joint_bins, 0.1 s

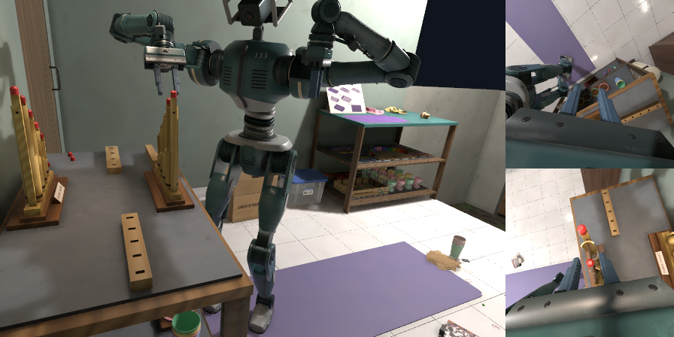R joints 115 41 -99 110 -81 60 22, 478 -61 341, 35 41 -85, 75 -66 0, 34. L joints 111 75 -77 123 -66 114 -35, 316 315 365, 0 0 -100, 100 2 0, 31. Torso joints 429. Base. Camera 1231 541 456, -87 -37 -33, -42 90 8

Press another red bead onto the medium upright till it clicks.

128 132 129 128 131 132 121 79 128 128 128 128 128 128 128 73 128 128 128 128
